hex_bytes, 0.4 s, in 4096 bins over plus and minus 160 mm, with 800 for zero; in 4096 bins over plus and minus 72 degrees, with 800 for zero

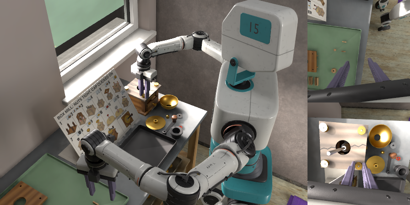R -46 1086 1335, 0 100 0, 79 0 -61, 24. L -174 988 673, 0 100 0, 96 0 -27, 64. Base. Camera 1215, 0 65 76, 100 0 0

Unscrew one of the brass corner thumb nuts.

8607E7802800800800FFD800800800800800800803800800800
